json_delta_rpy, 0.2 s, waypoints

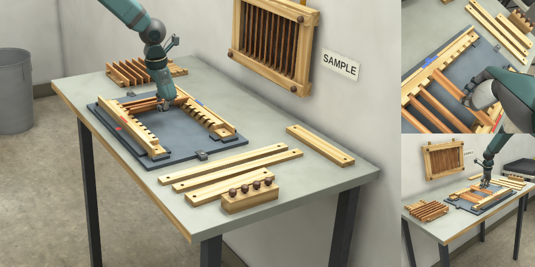R 654 -139 62, 7 58 -81, 6 -82 -58, 3, tips 15 37 124, 21 55 125, 4 54 125. Base. Camera -55 -1528 763, 46 76 -46, 86 -51 1

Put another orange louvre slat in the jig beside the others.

{"arm": {"position": {"x": 0.1, "y": 1.4, "z": -1.6}, "grip": 0.00, "thumb": {"thumb_x": 1.1, "thumb_y": 9.9, "thumb_z": -3.1}, "index": {"index_x": 0.0, "index_y": -6.2, "index_z": -1.7}, "middle": {"middle_x": 0.2, "middle_y": -3.4, "middle_z": -1.5}}, "base": {"forward": -0.1, "left": 0.0, "turn_left": 0.0}}
